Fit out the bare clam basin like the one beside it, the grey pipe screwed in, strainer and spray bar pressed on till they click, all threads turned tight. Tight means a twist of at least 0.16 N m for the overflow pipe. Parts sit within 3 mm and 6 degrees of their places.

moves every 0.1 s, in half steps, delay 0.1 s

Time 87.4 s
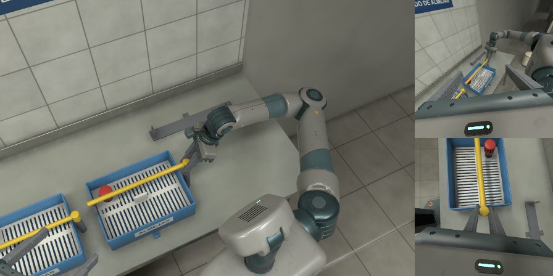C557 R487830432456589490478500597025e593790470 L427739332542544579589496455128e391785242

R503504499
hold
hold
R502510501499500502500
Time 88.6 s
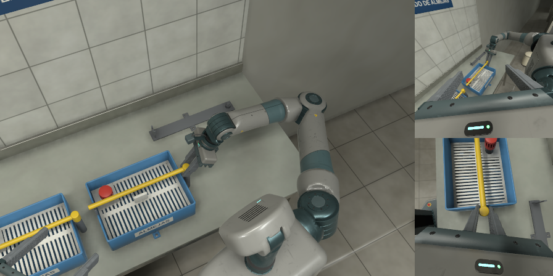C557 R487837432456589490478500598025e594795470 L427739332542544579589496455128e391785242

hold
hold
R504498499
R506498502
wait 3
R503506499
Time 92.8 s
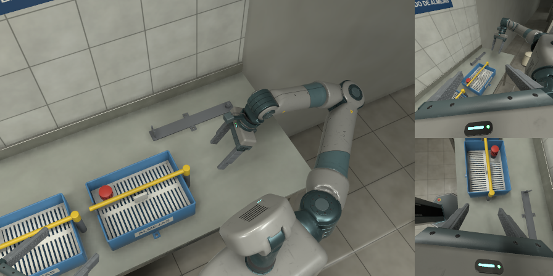C557 R515804429455589490478500598087e618775466 L427739332542544579589497455128e391785242

R518490495499500497503
hold
hold
hold
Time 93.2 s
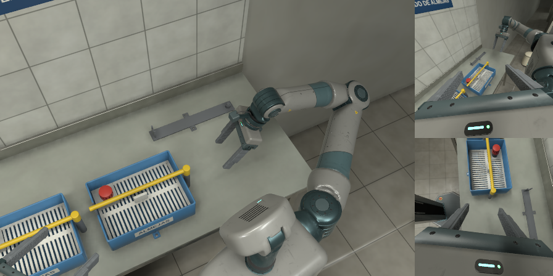C557 R518802429456589490478500598087e622774464 L427739332542544579589496455128e391785242

hold
hold
hold
hold
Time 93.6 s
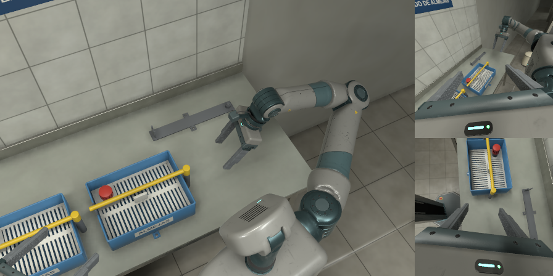C557 R518802429456589489478501598090e621774464 L427739332542544579589496455128e391785242

hold
hold
hold
hold
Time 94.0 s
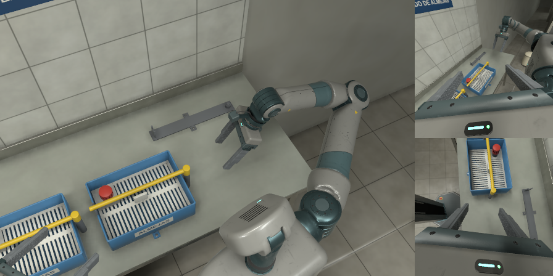C557 R518802429456589489478501598090e621774464 L427739332542544579589496455128e391785242

hold
hold
hold
hold
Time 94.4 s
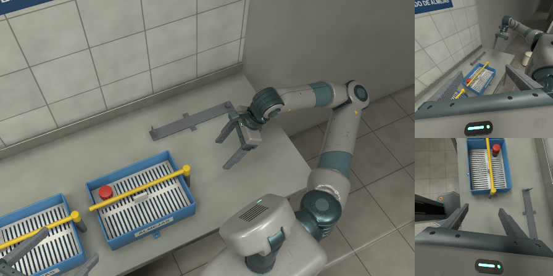C557 R518802429456589489478501598090e621774464 L427739332542544579589496455128e391785242

done
